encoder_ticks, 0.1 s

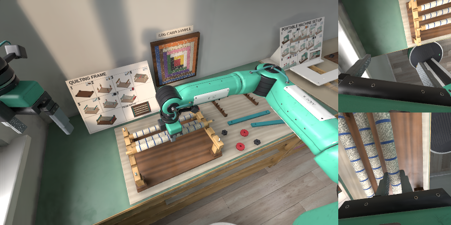R joints 90 33 -86 101 -89 94 -2, 576 -116 158, 0 -1 -100, -94 34 0, 24. L joints 120 28 -96 68 112 -107 -3, 664 197 426, 0 0 -100, -71 -71 0, 110. Torso joints 581. Base. Camera 296 112 709, 52 -42 -75, -67 -74 -5
3077,2424,1065,3201,1034,3116,2029,24,3414,2364,956,2825,3318,830,2016,110,581,0,0,2048

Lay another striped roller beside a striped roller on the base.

3064,2424,1059,3204,1021,3104,2031,0,3414,2365,956,2825,3318,830,2016,110,581,0,0,2048
